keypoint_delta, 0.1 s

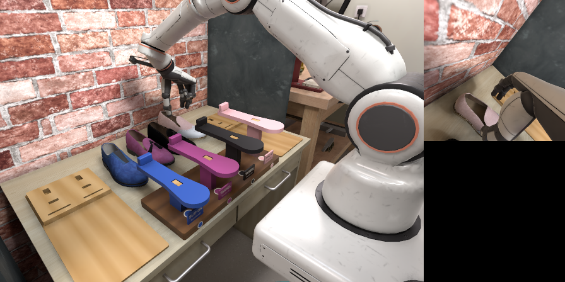R -145 378 981, 0 100 0, 48 0 88, 86, tips 22 13 176, 34 120 178, 9 120 177, -14 57 94, -30 55 84. Base. Camera 495, 0 48 88, 100 0 0

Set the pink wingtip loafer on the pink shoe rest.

R501508500499500496503500504t500500500i500501500m500500500r500500500l500500500 B500500500
